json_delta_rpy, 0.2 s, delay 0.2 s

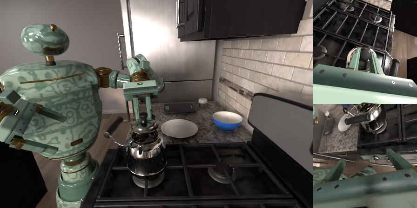R 433 -97 1136, 17 73 -66, 82 -47 -31, 110. L 582 110 1161, 64 -46 -62, -59 -80 -1, 25. Camera 919 -151 1362, -68 64 -36, 70 72 -5

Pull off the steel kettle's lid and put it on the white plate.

{"left": {"position": {"x": 0.4, "y": 3.7, "z": 23.3}, "rotation": {"roll": 0.0, "pitch": 0.1, "yaw": 1.0}, "grip": 0.00}}
